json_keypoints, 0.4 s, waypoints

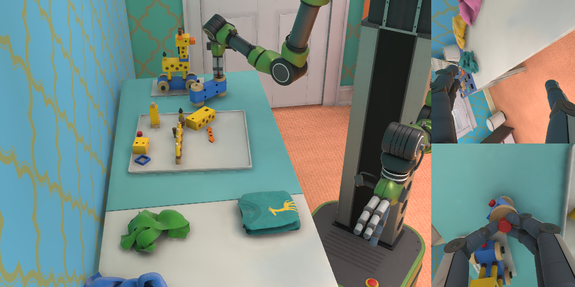R -9 -681 107, 0 0 -100, 85 53 0, 7, tips 0 -13 144, 12 12 145, -12 10 145. L 600 223 177, 75 0 -66, -66 0 -75, 126, tips 0 75 145, 12 -74 147, -12 -74 147. Base. Camera 1478 479 1029, -65 -52 -56, -61 79 -4
{"right": {"points": [-9.0, -681.4, 226.5, -20.0, -688.4, 106.5, 3.0, -674.1, 106.6], "thumb": [0.0, -12.8, 143.6], "index": [11.5, 12.3, 145.0], "middle": [-11.5, 10.3, 145.2]}, "left": {"points": [510.2, 222.6, 256.7, 551.4, 222.5, 122.4, 648.4, 222.5, 231.6], "thumb": [0.0, 75.2, 145.4], "index": [11.5, -74.1, 146.5], "middle": [-11.5, -74.1, 146.5]}, "base": [0.0, 0.0, 0.000]}

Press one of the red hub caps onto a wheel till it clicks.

{"right": {"points": [-7.3, -681.8, 227.9, -16.3, -686.2, 107.9, 0.6, -675.5, 107.9], "thumb": [0.0, -13.8, 143.6], "index": [11.5, 12.8, 144.4], "middle": [-11.5, 11.5, 145.5]}, "left": {"points": [509.5, 221.4, 257.1, 550.8, 221.5, 122.8, 647.7, 221.3, 232.1]}, "base": [0.2, 0.0, 0.000]}
